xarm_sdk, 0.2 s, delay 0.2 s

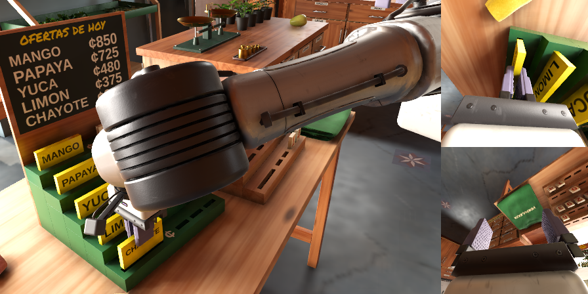R 359 -269 429, 0 0 -100, 0 100 0, 94. L 322 534 90, 0 0 -100, 97 24 0, 9. Camera -179 747 573, 68 -54 -49, -62 -78 1
right.set_servo_cartesian([359.1, -269.0, 428.5, -180.0, 0.0, -180.0])
right.set_gripper_position(850)
left.set_servo_cartesian([322.2, 534.2, 89.8, 179.8, -0.2, 104.1])
left.set_gripper_position(81)

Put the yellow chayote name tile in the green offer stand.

right.set_servo_cartesian([359.0, -269.2, 428.5, -180.0, 0.0, -180.1])
left.set_servo_cartesian([324.4, 533.7, 83.7, 180.2, 0.1, 104.1])
left.set_gripper_position(0)
